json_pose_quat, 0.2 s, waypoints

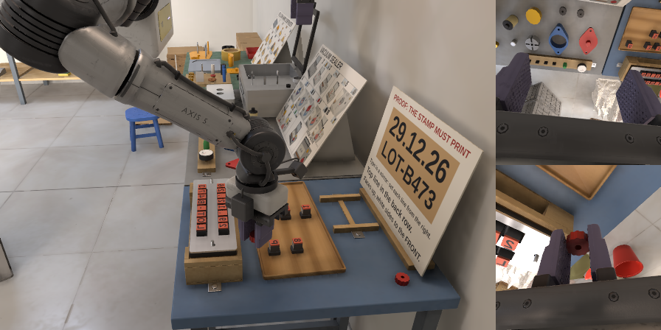R 305 -577 104, 0 0 -100, 76 -65 0, 22. L 444 -63 392, 0 0 -100, 0 -100 0, 94. Base. Camera 274 -1141 546, 3 88 -48, 100 -3 0
{"right": {"position": [0.305, -0.577, 0.104], "rotation": [0.000, -0.909, -0.416, 0.002], "gripper": 0.022}, "left": {"position": [0.444, -0.063, 0.392], "rotation": [0.000, 1.000, 0.000, 0.000], "gripper": 0.094}, "base": [0.000, 0.000, 0.000]}

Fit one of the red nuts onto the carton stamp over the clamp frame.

{"right": {"position": [0.272, -0.570, 0.109], "rotation": [0.000, -0.872, -0.490, 0.002], "gripper": 0.000}}
